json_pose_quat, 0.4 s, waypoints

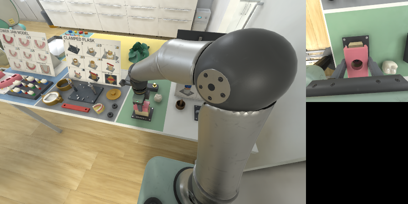R 353 309 87, 0 0 -100, 100 1 0, 55. Camera 5 166 606, 59 13 -80, 22 -98 0
{"arm": {"position": [0.353, 0.309, 0.087], "rotation": [0.000, -0.703, -0.711, -0.003], "gripper": 0.055}}

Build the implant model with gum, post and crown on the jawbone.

{"arm": {"position": [0.352, 0.308, 0.074], "rotation": [0.000, -0.702, -0.712, -0.003], "gripper": 0.042}}
